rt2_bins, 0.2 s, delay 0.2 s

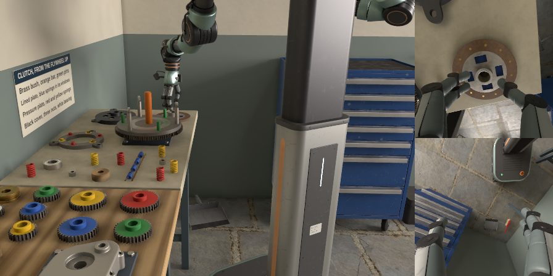R 301 -339 227, 0 0 -100, 0 100 0, 126, tips 0 -75 146, 12 74 147, -12 74 147. L 538 160 54, -2 3 -100, 64 -77 -3, 48, tips 0 33 146, 12 -32 147, -12 -32 146. Base. Camera -925 785 455, 83 -45 -32, -47 -88 1

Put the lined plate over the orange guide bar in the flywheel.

0 128 128 128 128 128 128 0 128 128 128 128 128 128 128 128 128 128 128 120 128 128 128 158 128 128 128 128 128 128 128 128 128 128 128 128
